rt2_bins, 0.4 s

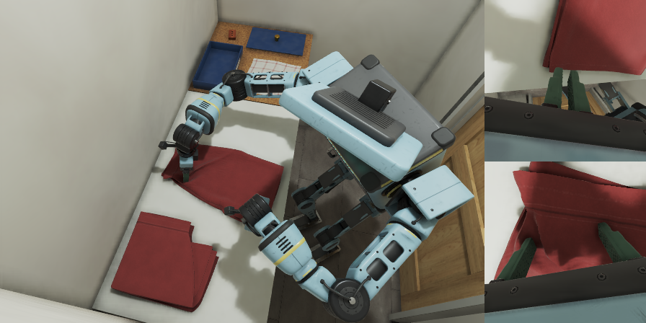R 617 -297 19, 17 -3 -99, -28 -96 -2, 91. L 454 33 95, -21 -21 -96, -65 -70 30, 10. Base. Camera 660 348 1059, -22 -48 -85, -91 41 0

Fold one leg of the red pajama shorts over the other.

0 130 135 128 128 128 128 16 128 128 128 128 128 128 232 128 128 128
